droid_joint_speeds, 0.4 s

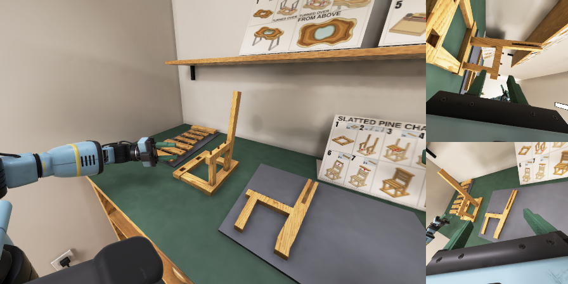R joints 109 30 -34 112 -105 88 43, 543 -88 318, 54 63 -56, 55 -77 -33, 110. L joints 115 104 -100 95 13 55 -21, 457 517 150, 72 -69 1, -1 1 100, 46. Torso joints 343. Base. Head 43 26. Camera 203 63 435, 66 61 -44, 68 -73 0

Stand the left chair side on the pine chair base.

[-0.01, 0.00, 0.00, -0.03, 0.00, -0.01, -0.03, 0.00, 0.00, -0.03, 0.01, -0.02, 0.00, -0.01, 0.02, 0.58, 0.000, -0.112, 0.051, 0.355, 0.00, 0.00]
